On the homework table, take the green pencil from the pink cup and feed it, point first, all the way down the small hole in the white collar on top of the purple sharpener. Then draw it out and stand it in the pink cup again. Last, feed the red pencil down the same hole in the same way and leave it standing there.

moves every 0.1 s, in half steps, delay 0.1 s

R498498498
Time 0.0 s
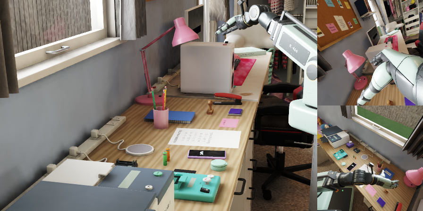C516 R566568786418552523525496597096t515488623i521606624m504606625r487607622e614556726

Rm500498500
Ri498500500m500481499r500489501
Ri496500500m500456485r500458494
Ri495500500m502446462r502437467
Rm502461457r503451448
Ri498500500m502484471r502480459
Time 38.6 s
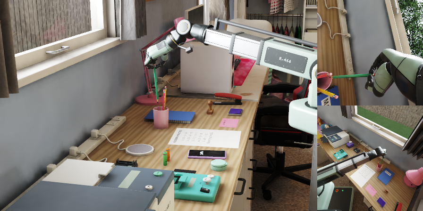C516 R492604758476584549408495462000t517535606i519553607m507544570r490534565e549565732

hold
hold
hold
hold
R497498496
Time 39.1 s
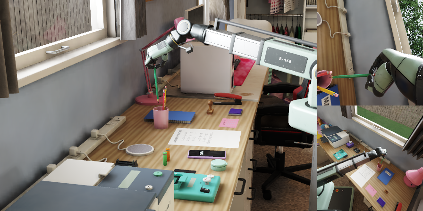C516 R492605758476584549407496462000t517535606i519553607m507544570r490534565e549566732

hold
hold
hold
R500502498506500501500
R497510496510500501500
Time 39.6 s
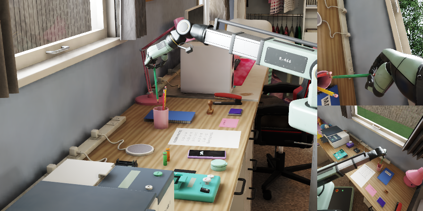C516 R492604758476584549407496462000t517535606i519553607m507544570r490534565e549565732

R494534497510500499500
R490558497503500494500
R488576500501500492500
R488580500499500490500
R488578500499500490500
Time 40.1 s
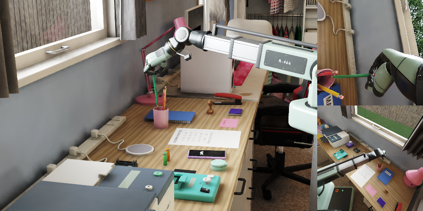C516 R491613758478582553407500462000t517535606i519553607m507544570r490534565e547573730

R488574500497500490500
R492562499499500492500
R496546499
R498528498
R498520498
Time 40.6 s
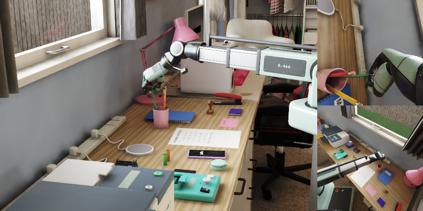C516 R489629758483584552408505462000t517535606i519553607m507544570r490534565e542584731

R498512498
hold
hold
hold
R500500500t501504498i501496498r500499501
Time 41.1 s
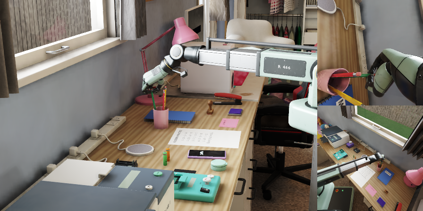C516 R489632758483584552408505462000t517535605i519553607m507544570r490534565e542586731

R500498500t501500500i500499500r500500499
Rt500499500i500501500r500500499
Rr500501500
Rt500498500i500501500
R500494498t500497500i499504500m500500501
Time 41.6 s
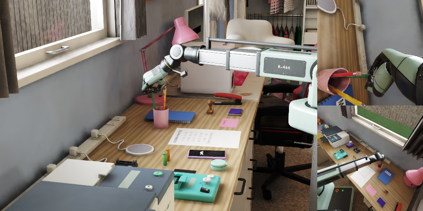C516 R489632758483584552408505462000t517535606i519554607m507544570r490534565e542586731

R496480499t500494501i499508500m500500502r500503501
R494462499t500492502i499511500r500504501
R495444495500500502500i499509500m500500502r500504501
R507434489501500506500t500498500m500500502
R536448471504500518500
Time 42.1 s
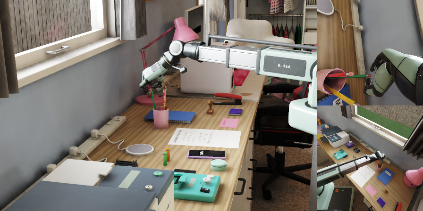C516 R488626758483584552408505462014t517526607i518565607m507543572r490539566e542582731

R565474455508498527500r500501500
R580504447508498531500
R571522454508498527500
R543540474504500518500
R517548494
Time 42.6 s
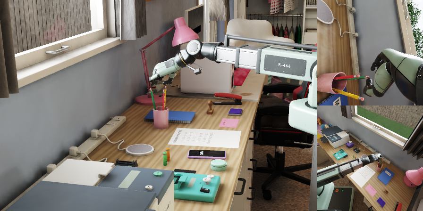C516 R500621749468577555408490461014t517526607i518567607m507543574r490540566e561583721

R500546502
R496536503
R498518500
hold
R500500500
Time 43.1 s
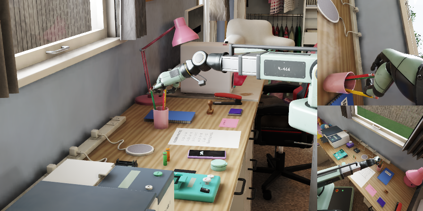C516 R502630749465575556409487461014t517526607i518567607m507543574r490540566e564592720

hold
hold
hold
R500502498t500502500i500499501
R500504498t500505500i500496501
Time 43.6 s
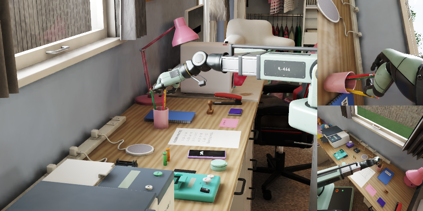C516 R502630749466575556409487461014t517526607i518567607m507543574r490540566e564592720

R500504498i500495500
R498502498i500495500
Rt500502500i501495500
Rt500502500i500495500
Rt500502500i500495500
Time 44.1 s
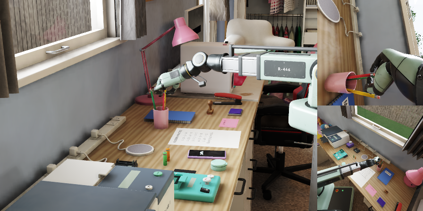C516 R502631749466575556409487461006t517531607i518561608m507543573r490540566e564593720

Rt500503500i500495500
Rt500503500i501495500
Rt500503499i501494499
Rt500503499i500499499
Rt501502498i501496497r500500499
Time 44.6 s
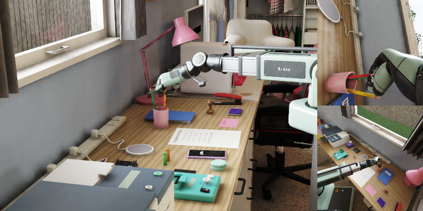C516 R502631749466575556409487461000t517535607i519554609m507543573r490540566e564593720

Rt501506496i501493495m500500497r500500497
Rr500497499
Rr500497499
Rr500497499
Rr500497500
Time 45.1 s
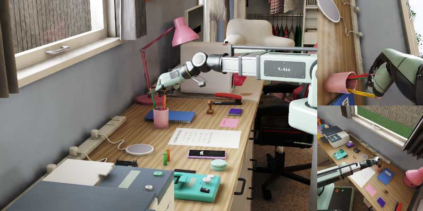C516 R502631749466575556409487461000t518535606i519553607m507543571r490538565e564593720

hold
Rr500498501
hold
hold
hold
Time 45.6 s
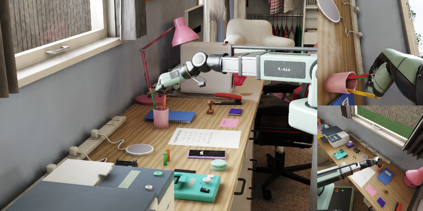C516 R502631749466575556409487461000t518535606i519553607m507543570r490534565e564593720

hold
R498478500
R498454500498500498500
R496424503496500499500
R497406504496500497500
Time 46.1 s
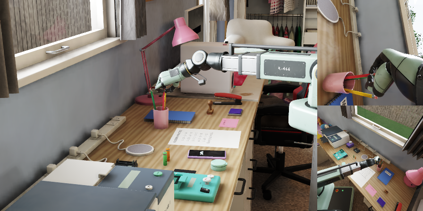C516 R502628749466576556409487461000t518535606i519553607m507543570r490534565e564590720

R495394505496500497500
R492394499496498497500
R483414464496494499500
R472440425498486498500
R465466390498482498500
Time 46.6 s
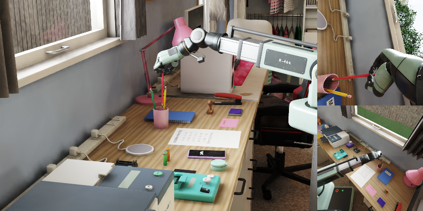C516 R500606748467578552409488461000t518535606i519553607m507543570r490534565e562571721

R462478378498478498500
R461484372498478498500
R458486368498476498500
R456488365498476498500
R455490359498476498500
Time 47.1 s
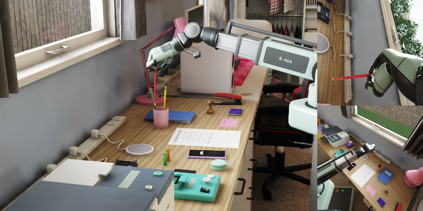C516 R492600722461580546416489447000t518535606i519553607m507543570r490534565e556566705

R455492355498474500500
R454496349498474500500
R451498347498474498500
R451498345498474498500
R451498345498472498500
